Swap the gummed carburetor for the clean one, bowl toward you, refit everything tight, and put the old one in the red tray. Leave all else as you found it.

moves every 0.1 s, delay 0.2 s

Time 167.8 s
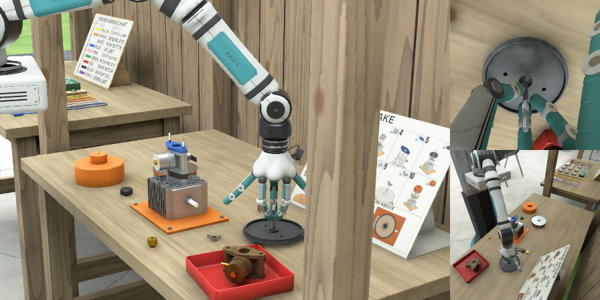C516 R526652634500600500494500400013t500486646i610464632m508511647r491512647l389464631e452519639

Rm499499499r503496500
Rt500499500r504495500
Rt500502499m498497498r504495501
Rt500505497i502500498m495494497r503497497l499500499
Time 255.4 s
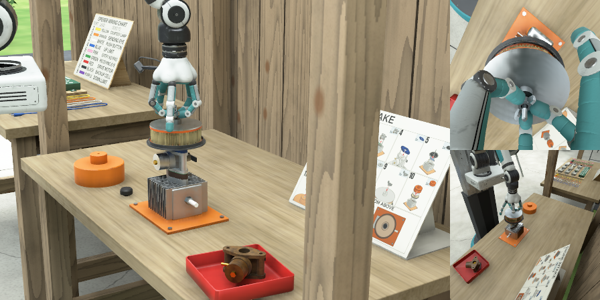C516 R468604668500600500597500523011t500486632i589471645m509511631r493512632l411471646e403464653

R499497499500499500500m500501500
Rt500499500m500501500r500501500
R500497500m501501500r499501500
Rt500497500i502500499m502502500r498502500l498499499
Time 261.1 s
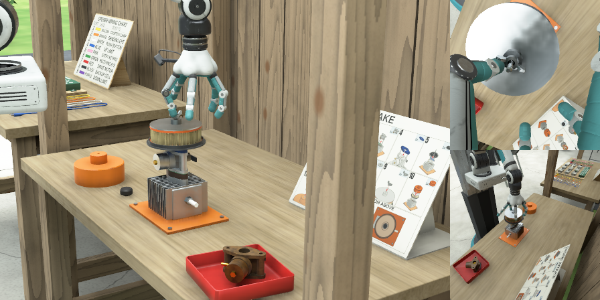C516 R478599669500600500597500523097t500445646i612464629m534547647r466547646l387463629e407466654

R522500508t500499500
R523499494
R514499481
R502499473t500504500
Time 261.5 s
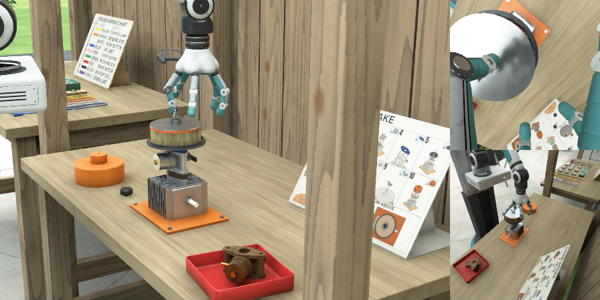C516 R482600676499600500597501523102t500438646i612464629m534547647r466547646l387463629e410468656

R487499478t500504500
R476499489
R476500505
R482500518t500496501
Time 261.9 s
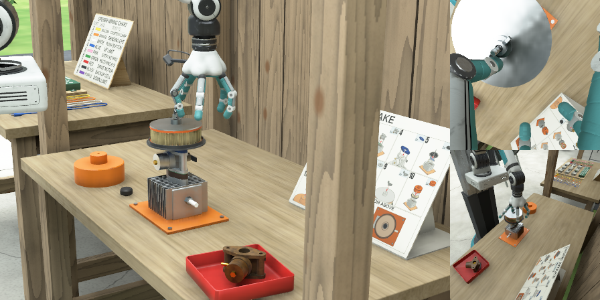C516 R484600668500600500598500522098t500444646i612464629m534547647r466547646l387463629e411468653

R498500523t500495501
R513499521
R522500507t500499500
R523500493
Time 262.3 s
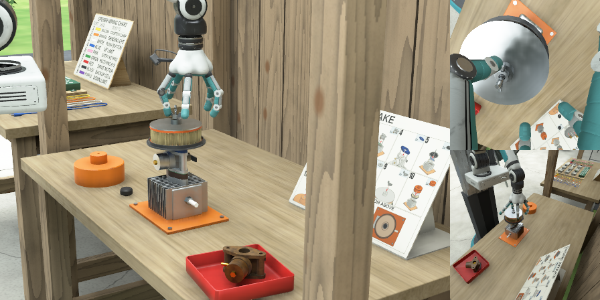C516 R478600674500600500597500523100t500441647i612464629m534547647r466547646l387463629e407466655

R514499480t500503500
R500499473t500505500
R485499478
R476499490
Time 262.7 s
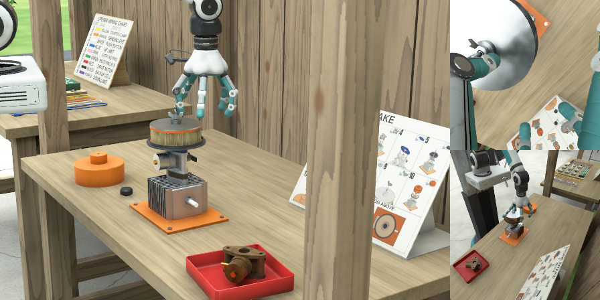C516 R486600671499600500598501522100t500441647i612464629m534547647r466547646l387463629e412469654

R478500506t500498499
R485500517
R493500514t500496500
Rt500497500
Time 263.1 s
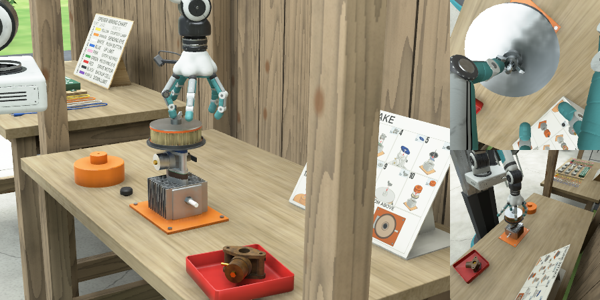C516 R478600670500600500597500523097t500445646i612464629m534547647r466547646l387463629e407466654

hold
hold
hold
R500499502
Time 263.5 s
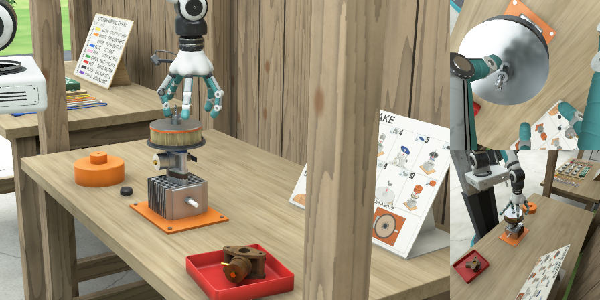C516 R478600672500600500597500523100t500440646i612464629m534547647r466547646l387463629e407466655

R501499504t500501500
R502499505
R503499504t500502500
R503499504
R503499504t500504500
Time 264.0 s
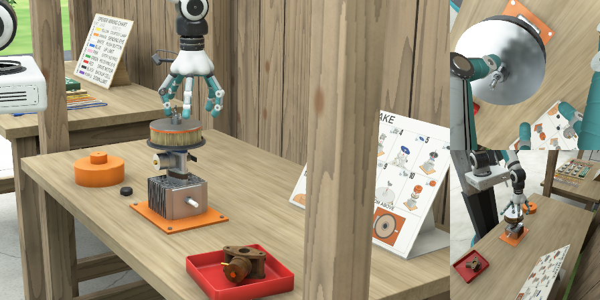C516 R478600674500600500597500523101t500440646i612464629m534547647r466547646l387463629e408466655

R504499503
R505499502
R506499501t500506500
R506499501t500507500
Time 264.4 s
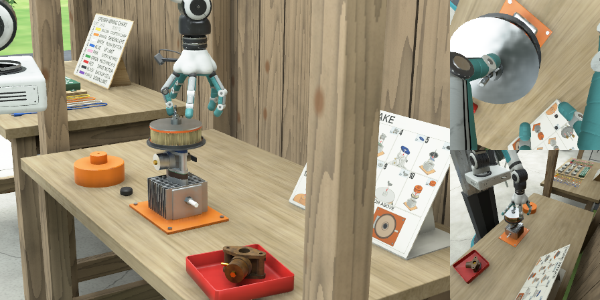C516 R480600675499600500597501523102t500439646i612464629m534547647r466547646l387463629e409467656

R507499500t500509500
R507499499t500510500
R508499498t500512500
R508499497t500513500
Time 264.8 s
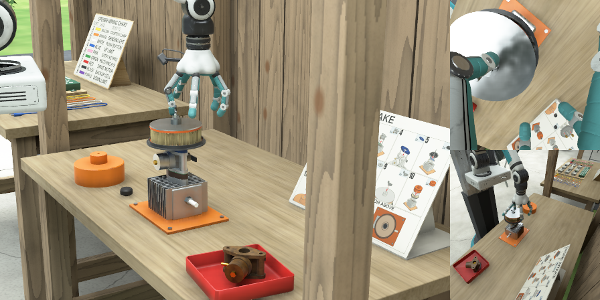C516 R482600676499600500597501523103t500437647i612464629m534547647r466547646l387463629e411468656

R508499496t500515500
R509499494t500517499
R500500499500500500500t500518499
Rt500520498
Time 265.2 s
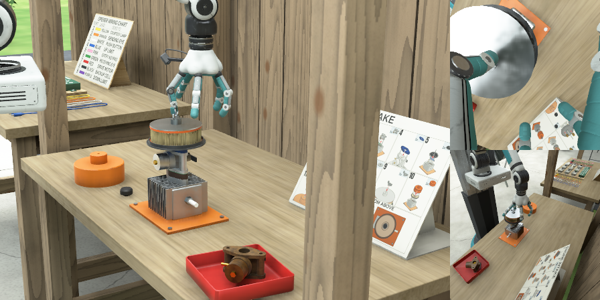C516 R483600676499600500598501522104t500435647i612464629m534547647r466547646l387463629e412469656

Rt500518498
hold
Rt500516498
Rt500516498
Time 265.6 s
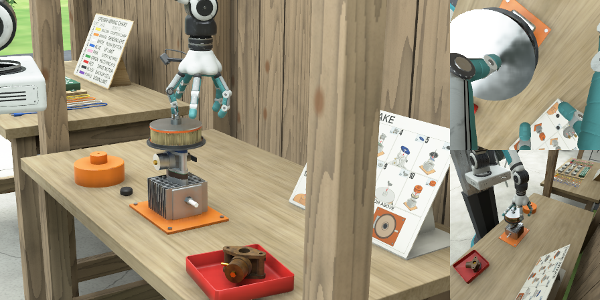C516 R482600676498600500598502520100t500441647i612464629m534547647r466547646l387463629e412469656

Rt500501500m501501500
Rt500495502m504506502r496505502
Rt500484502m510514502r490514502
Rt500479501m515521501r485521501
Rt500477498m515520498r485521498
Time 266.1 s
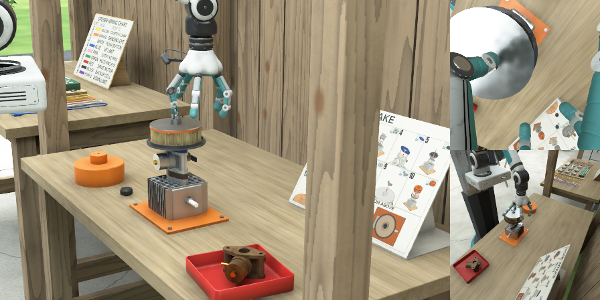C516 R483600676498600500598502521115t500433648i612464629m538552648r462552648l387463629e412469656

Rt500486498
Rt500493498
hold
R499499499
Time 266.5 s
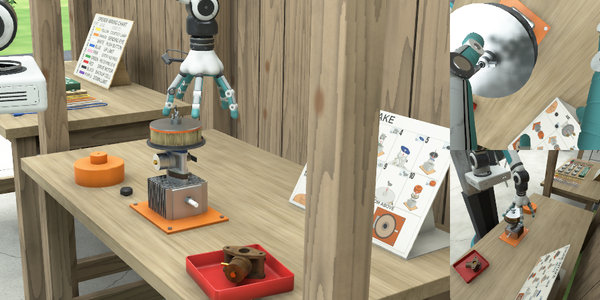C516 R483600675499600500598502521158t500411647i612464629m552572647r448572647l387463629e412469656

Rt500499500
R499496499t500506500m498498500r502498500
R499486499500500499500t500510500m496495500r504495500
R497476500501500498500t500512500m494493500r505492500
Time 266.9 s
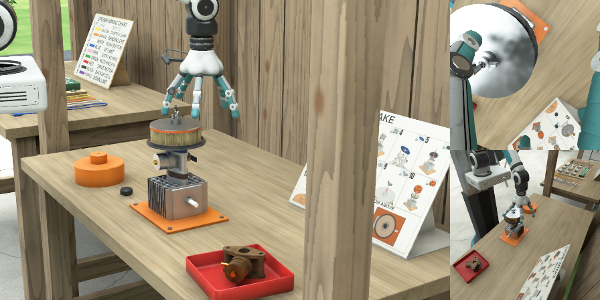C516 R483600675499600500598501522158t500411646i612464629m552572647r448572646l387463629e411468656

R492470504t500510500m494492500r506491500
R483472511500500500500t500507500m494491500r506491500
R469489524t500505500m494491500r506491500
R457506533t500504500m494491500r506491500
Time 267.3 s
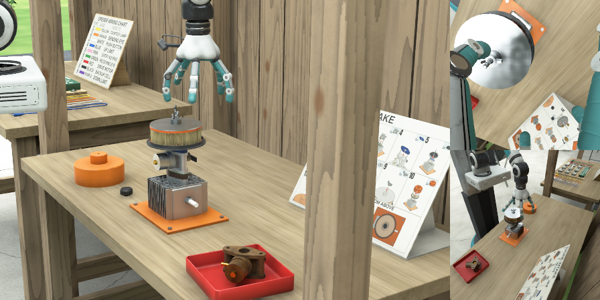C516 R480588678500600500598499522136t500425647i612464629m545562647r455562647l387463629e402463655

R453515536t500505500m493491500r507491500
R453519535t500506500m493491500r507491500
R454521535t500507500m493491500r507491500
R454522534t500508500m493490500r507491500
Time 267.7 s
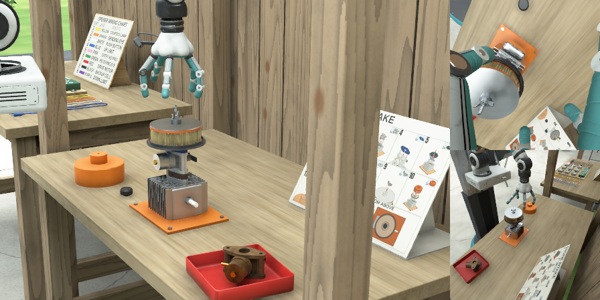C516 R463593692500600500598500521117t500430647i612464629m538553647r462553647l387463629e396461658

R454524534t500508500m493490500r507490500
R455525534t500508500m493490500r507490500
R456526533t500508500m493490500r507490500
R456527533t500509500m497496500r504495500
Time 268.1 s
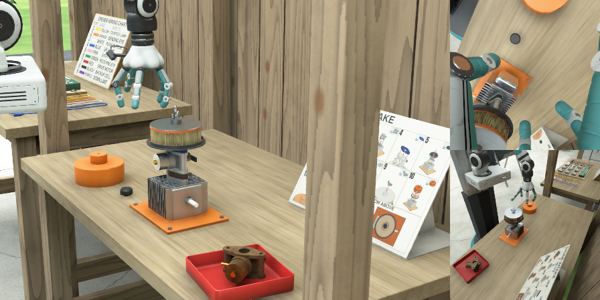C516 R440605710501600499598500521089t500441647i612464629m529540647r471540647l387463629e392463668

R457528533t500510500m497496500r503496500
R459528531t500510500m498497500r502497500
R463527528t500511500
R467526524t500503499i499500501m498497499r502497499
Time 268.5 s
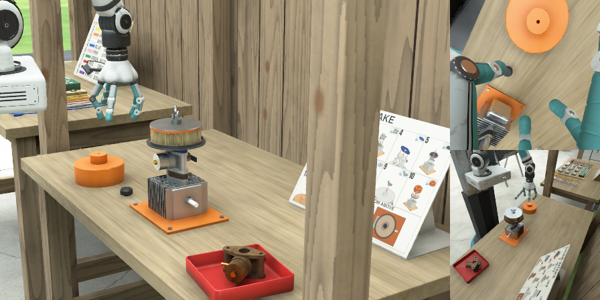C516 R424615723501600499598500521074t500451647i612464629m525535647r475535647l387463629e392466677

R472525520501501501500t500501500i501500500m500499500r500499500
R478523516t500502500
R485521511t500504500i499500501m499498500r501498500
R491517506t500500501i499500500m499500500r501500500
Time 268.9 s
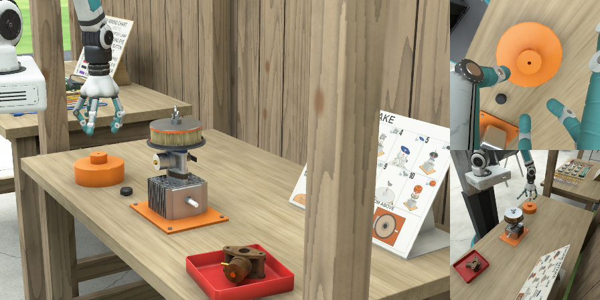C516 R410627734500600499598500520066t500457646i613463629m524532646r476532646l387463629e390473691

R496508503t500501500m500501500r500501500
Ri502499498m500501500r500501500
Ri504499496
Ri504499496
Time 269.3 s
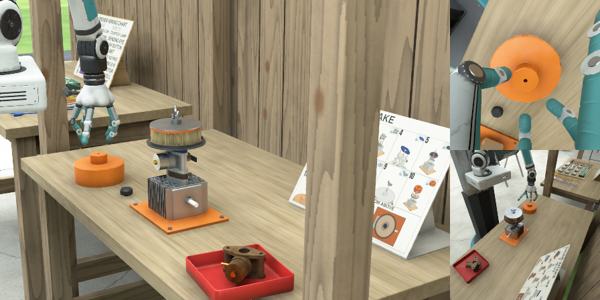C516 R407633737500600500598500521064t500459647i609464632m523532647r477532647l387463629e390477698

R500503499
R500512499i503499497
R500521499
R500526499
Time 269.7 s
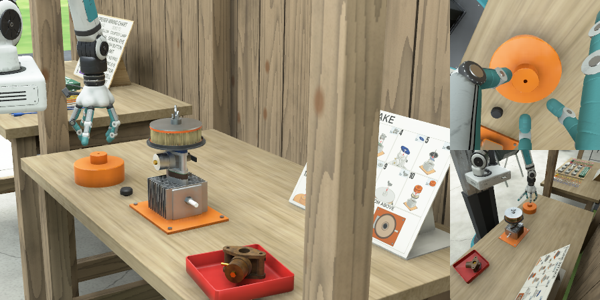C516 R407634737500600500598500521064t500460647i610464631m523532647r477532647l387463629e390478698

R500525500
R500519499
R500513499
R500506499
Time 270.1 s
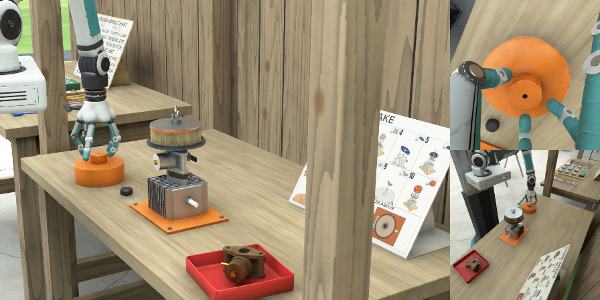C516 R407646737500600500598500521064t500460647i612464630m523532647r477532647l387463629e394487707

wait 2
Ri501500499m500499500
Rt500504500m498497500r502497500
Rt500505500m497496500r503496500
Rt500505500m497496500
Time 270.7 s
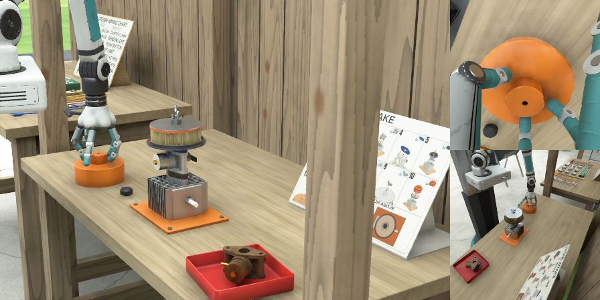C516 R407648737500600500598500521064t500460647i612464630m523532647r477532647l387463629e395489708

Rt500505500i502499498m497496500r503496500
Rt500505500m497496500r503496500
Rt500505500m497496500r503496500
Rt500505500m497496500r503496500
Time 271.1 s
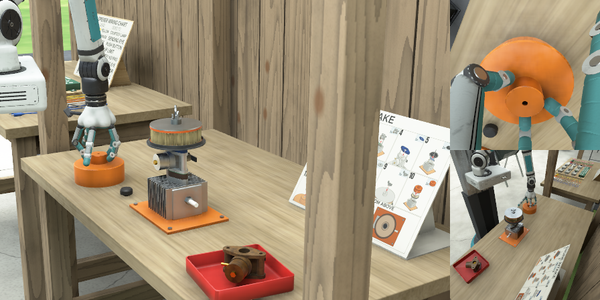C516 R407648737500600500598500521053t500466646i611464631m520528647r480528647l387463629e395488708

Rt500505500m497496500r503496500
Rt500501499m499499499r501499499
Rt500507496i499500500m496494497r504494497l502501501
Rt500514493i496501503m493490494r507490494l505502504
Rt500517493i494502505m491488494r509488494l506502505
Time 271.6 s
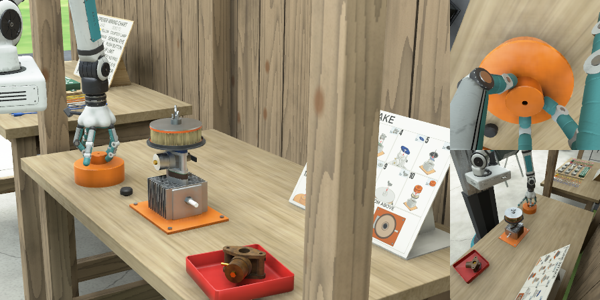C516 R407648737500600500598500521045t500470647i612464630m518525647r482525647l387463629e395488708

R499491499t500516493i494502505l506502505
R500480498i496501503l506502505
R502468496i498501502m492488494r508488494l506502505
R505459493l506502504
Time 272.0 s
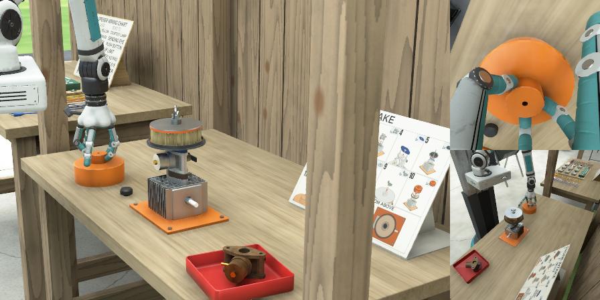C516 R407647737500600500598500521042t500472646i603466638m517524646r483524646l393465634e394488707

R512453486l506502504
R519450478i499500500l506502504
R524450472l507502504
R527452469i498501501l507502504
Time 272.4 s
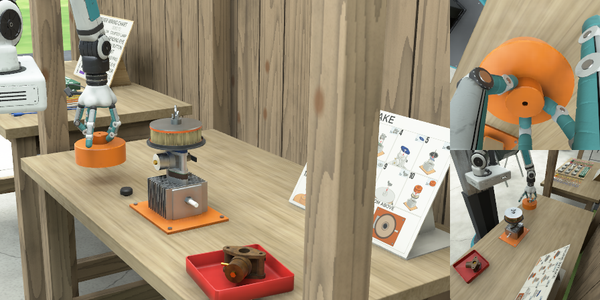C516 R411627733500600501598500521042t500472646i600467640m517524646r483524646l401468640e391471689

R529455467i495502503
R531457465i494502503l504501502
R531459463
R532460463i496501502l502501501
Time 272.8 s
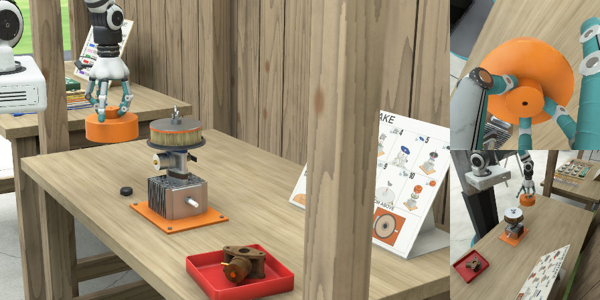C516 R423607719500600501598500521042t500472646i597469642m517524646r483524646l408470644e386461668

R534461462i496501502
R535463462
R535465461
R536466460
